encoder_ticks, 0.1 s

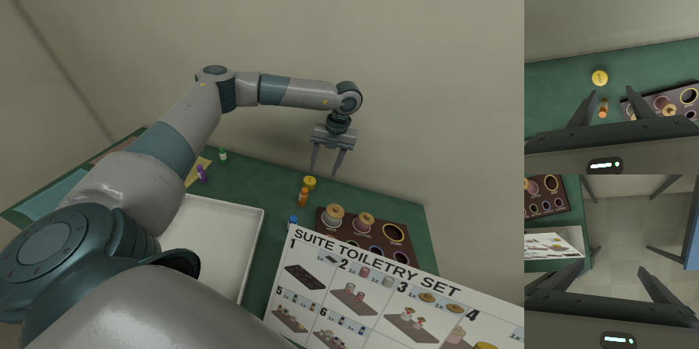R joints 20 129 -10 121 129 -83 18, 341 -496 373, 0 0 -100, 0 -100 0, 128. L joints 94 29 -95 93 -87 86 -105, 643 133 137, 0 -1 -100, 21 -98 1, 68. Torso joints 676. Base. Head 34 46. Camera 121 44 603, 57 39 -72, 57 -82 0
2276,3516,1940,3421,3513,1101,2252,128,3114,2383,970,3104,1061,3030,854,68,676,0,0,2048,2440,2569

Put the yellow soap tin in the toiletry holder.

2275,3516,1939,3420,3512,1100,2252,128,3085,2410,956,3085,1031,3011,810,68,676,0,0,2048,2438,2569
